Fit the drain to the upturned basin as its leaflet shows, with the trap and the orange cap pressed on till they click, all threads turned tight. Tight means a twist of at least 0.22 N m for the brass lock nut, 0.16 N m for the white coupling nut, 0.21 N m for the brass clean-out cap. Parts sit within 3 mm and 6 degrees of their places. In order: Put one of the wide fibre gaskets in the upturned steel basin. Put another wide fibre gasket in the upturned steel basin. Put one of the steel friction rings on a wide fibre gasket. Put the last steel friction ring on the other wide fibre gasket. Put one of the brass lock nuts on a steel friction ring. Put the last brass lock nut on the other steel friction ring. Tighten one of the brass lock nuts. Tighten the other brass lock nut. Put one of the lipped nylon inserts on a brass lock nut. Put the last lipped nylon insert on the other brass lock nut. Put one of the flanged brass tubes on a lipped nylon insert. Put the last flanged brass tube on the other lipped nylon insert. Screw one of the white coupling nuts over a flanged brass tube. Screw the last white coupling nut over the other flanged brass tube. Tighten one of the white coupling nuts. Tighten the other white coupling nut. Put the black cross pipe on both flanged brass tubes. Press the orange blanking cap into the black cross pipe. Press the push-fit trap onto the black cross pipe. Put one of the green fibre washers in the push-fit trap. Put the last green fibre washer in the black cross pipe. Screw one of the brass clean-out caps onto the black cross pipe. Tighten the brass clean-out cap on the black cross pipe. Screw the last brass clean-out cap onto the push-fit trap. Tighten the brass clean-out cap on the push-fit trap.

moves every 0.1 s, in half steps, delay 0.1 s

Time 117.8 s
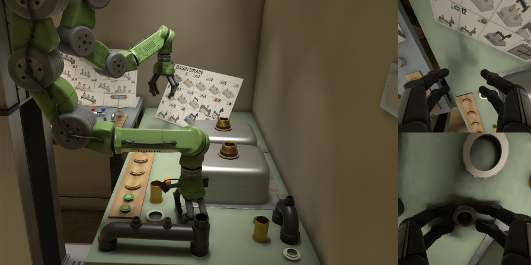C522 R501655466500600500460500592036t518474630i518527630m482526630r482473630e425583460 L465609633500600500595500469058t518537646i518463646m482463646r482537646e420565573

Rt500502500i500496500m500495500r500504500
Rt500502500i500496500m500495500r500504500
Rt500502500i500496500m500495500r500504500
Rt500503500i500496500m500495500r500504500
Rt500504500i500496500m500495500r500504500
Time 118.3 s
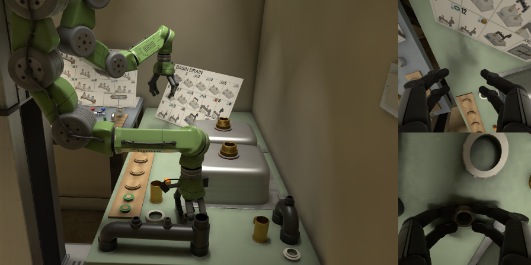C522 R501655466500600500460500592026t518478631i518520630m482519630r482480630e425583460 L465609633500600500595500469058t518537646i518463646m482463646r482537646e420565573

Rt500504500i500501500m500495500r500499500
Rt500505500i500501500m500495500r500499500
Rm500494500
Rt500505499m500494499
Rt500506499m500493499
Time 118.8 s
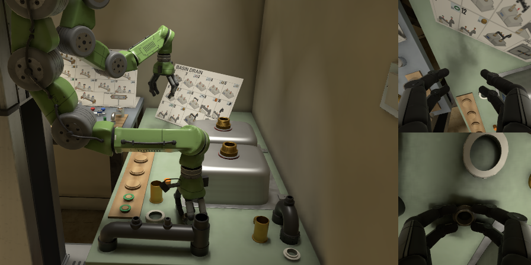C522 R501655466501600500460500592024t518480632i518520631m482518632r482480631e425583460 L464609633500600500595500469058t518537646i518463646m482463646r482537646e420565573

hold
hold
Rm500492498
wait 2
Rt500501498
Rt500503498i500496498m500494497r500503499
Rt500505496i500492496m500491495r500507497
